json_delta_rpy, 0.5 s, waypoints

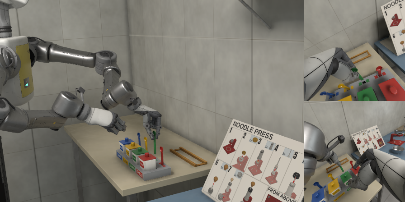R 504 -244 202, 36 62 -69, 86 -50 0, 24, tips 14 23 134, 16 79 135, 7 47 80, -11 43 71. L 656 -160 131, 6 -17 -98, -92 -40 1, 0, tips 17 -42 134, 18 -59 135, 7 -49 68, -11 -47 60. Base. Camera 543 -1687 612, 7 98 -21, 99 -8 -6

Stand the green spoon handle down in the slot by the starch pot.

{"right": {"position": {"x": 1.0, "y": 0.6, "z": 0.8}, "rotation": {"roll": 0.0, "pitch": 0.1, "yaw": -0.2}, "thumb": {"thumb_x": 0.2, "thumb_y": 0.5, "thumb_z": 0.0}, "index": {"index_x": -0.4, "index_y": -1.0, "index_z": -0.1}, "middle": {"middle_x": 0.0, "middle_y": 0.4, "middle_z": -0.7}, "ring": {"ring_x": 0.0, "ring_y": 0.0, "ring_z": 0.1}}, "left": {"position": {"x": -2.0, "y": 0.2, "z": -14.0}, "rotation": {"roll": 1.0, "pitch": -1.3, "yaw": -0.1}, "thumb": {"thumb_x": 1.0, "thumb_y": -10.6, "thumb_z": -3.7}, "index": {"index_x": 1.7, "index_y": 11.9, "index_z": -4.9}, "middle": {"middle_x": -0.1, "middle_y": 0.6, "middle_z": 0.3}, "ring": {"ring_x": 0.0, "ring_y": 0.6, "ring_z": 0.4}}, "base": {"forward": -0.2, "left": 0.2, "turn_left": 0.0}}
